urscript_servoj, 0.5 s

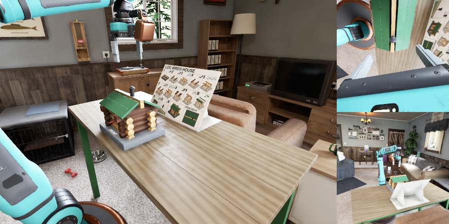R joints -9 -20 98 0 102 84, 428 55 346, 0 0 -100, 97 26 0, 110. Camera 77 -614 405, 59 72 -37, 77 -64 -2
servoj([-0.1493, -0.3434, 1.7090, 0.0008, 1.7735, 1.4586])
rq_move(0)

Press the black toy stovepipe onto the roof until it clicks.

halt
